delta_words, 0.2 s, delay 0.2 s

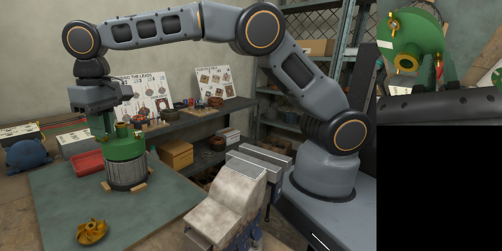R -201 170 454, 0 100 0, -44 -1 -90, 15. Base. Camera 1259, -1 34 94, 100 2 0

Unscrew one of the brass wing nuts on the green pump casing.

R left 1 down 4 ccw 43 B500500500
